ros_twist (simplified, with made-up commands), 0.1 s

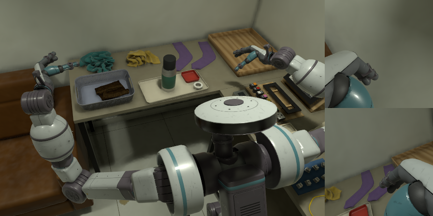R 686 -352 1078, 34 69 -64, 90 -44 0, 119, tips 21 -14 152, 30 130 154, 6 130 155. L 670 518 1251, 65 -76 -5, -75 -65 10, 119, tips 21 13 152, 30 -130 154, 6 -130 154. Base. Camera -271 370 1890, 65 -20 -73, -28 -96 2

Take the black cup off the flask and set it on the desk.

right_twist: {linear: {x: 0.058, y: 0.122, z: 0.000}, angular: {x: 0.00, y: 0.00, z: 0.00}}
right_gripper: {position: 0.117}
right_thumb: {thumb_x: 0.001, thumb_y: 0.030, thumb_z: 0.005}
right_index: {index_x: 0.000, index_y: -0.030, index_z: 0.005}
right_middle: {middle_x: 0.000, middle_y: -0.030, middle_z: 0.000}
left_twist: {linear: {x: 0.012, y: -0.103, z: -0.064}, angular: {x: -0.01, y: -0.04, z: 0.09}}
left_gripper: {position: 0.117}
left_thumb: {thumb_x: 0.000, thumb_y: -0.020, thumb_z: 0.005}
left_index: {index_x: 0.000, index_y: 0.025, index_z: 0.005}
left_middle: {middle_x: 0.000, middle_y: 0.025, middle_z: 0.000}
cmd_vel: {linear: {x: 0.000, y: 0.000}, angular: {z: 0.00}}
